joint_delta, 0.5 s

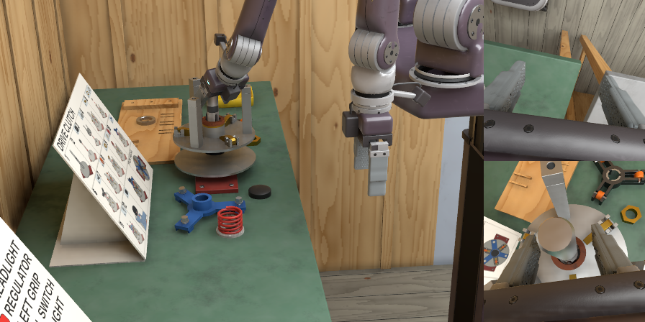R joints -11 21 71 66 -83 42 -32, 470 -258 183, 31 -61 -73, -88 -47 1, 66. L joints 40 11 27 136 -1 6 -39, 230 330 250, 0 0 -100, 0 100 0, 94. Torso joints 836. Base. Camera 537 1544 856, -7 -90 -42, -100 9 -3

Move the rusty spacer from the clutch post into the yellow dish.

R496550512457482500536500 L500500500500500500500500
